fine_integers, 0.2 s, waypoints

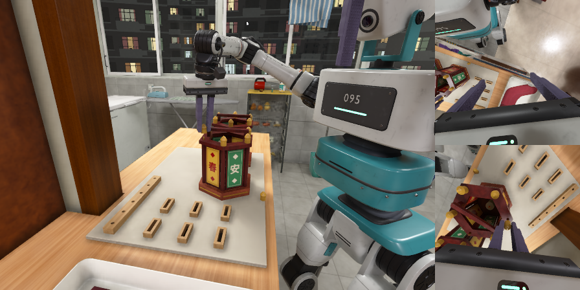R 476 -251 246, 1 -17 -98, 100 4 0, 20. L 330 200 455, 0 0 -100, 0 100 0, 128. Base. Camera 645 440 442, -28 -90 -34, -95 30 1
47573,-25134,24629,20867,21670,-1822,1952,32995,20022,45472,20,-31415,24,12800,0,0,0

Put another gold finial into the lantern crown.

47634,-25124,23994,20889,21650,-1860,3,33005,20017,45461,18,-31420,16,12800,-59,0,-2
